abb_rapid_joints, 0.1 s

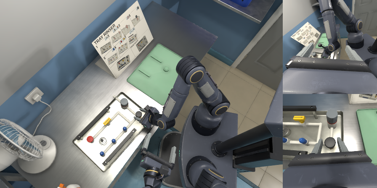R joints -28 41 6 128 76 -57 143, 452 -96 82, 67 -28 -69, -37 -93 1, 49. L joints -16 -4 -18 111 48 85 52, 321 99 376, -9 -94 -33, -92 21 -34, 110. Torso joints 579. Camera 390 261 1217, 6 -39 -92, -98 -20 2
T_ROB_R: MoveAbsJ [-27.5,40.8,6.3,128.1,75.8,-57.1,143.1], vmax, fine, tool0;
T_ROB_R: g_MoveTo 49.0;
T_ROB_L: MoveAbsJ [-16.0,-4.2,-18.4,111.3,48.2,85.3,52.3], vmax, fine, tool0;
T_ROB_L: g_MoveTo 110.0;
Set_torso [579.4];

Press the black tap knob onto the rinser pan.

T_ROB_R: MoveAbsJ [-28.4,33.7,7.8,128.4,82.3,-56.4,135.6], vmax, fine, tool0;
